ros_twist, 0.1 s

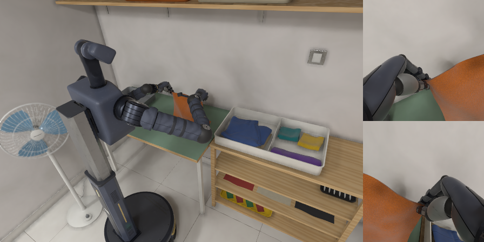R 648 -125 1048, 44 32 -84, 85 14 50, 0, tips 15 37 125, 18 50 125, 4 49 127, -13 47 122, -27 49 110. L 608 103 1047, 52 -16 -84, -85 -14 -50, 0, tips 15 -43 126, 25 -53 126, 3 -49 127, -13 -47 122, -28 -49 110. Base. Camera -391 -976 1880, 56 57 -60, 66 -75 -9

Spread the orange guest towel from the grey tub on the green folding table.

right_twist: {linear: {x: 0.072, y: -0.016, z: 0.003}, angular: {x: 0.00, y: 0.01, z: -0.08}}
right_gripper: {position: 0.001}
right_thumb: {thumb_x: 0.000, thumb_y: 0.000, thumb_z: 0.000}
right_index: {index_x: 0.000, index_y: 0.000, index_z: 0.000}
right_middle: {middle_x: 0.000, middle_y: 0.000, middle_z: 0.000}
right_ring: {ring_x: 0.000, ring_y: 0.000, ring_z: 0.000}
right_little: {little_x: 0.000, little_y: 0.000, little_z: 0.000}
left_twist: {linear: {x: 0.080, y: -0.012, z: 0.000}, angular: {x: 0.01, y: 0.01, z: -0.10}}
left_gripper: {position: 0.000}
left_thumb: {thumb_x: 0.000, thumb_y: 0.000, thumb_z: 0.000}
left_index: {index_x: 0.000, index_y: 0.000, index_z: 0.000}
left_middle: {middle_x: 0.000, middle_y: 0.000, middle_z: 0.000}
left_ring: {ring_x: 0.000, ring_y: 0.000, ring_z: 0.000}
left_little: {little_x: 0.000, little_y: 0.000, little_z: 0.000}
cmd_vel: {linear: {x: -0.078, y: 0.000}, angular: {z: 0.02}}
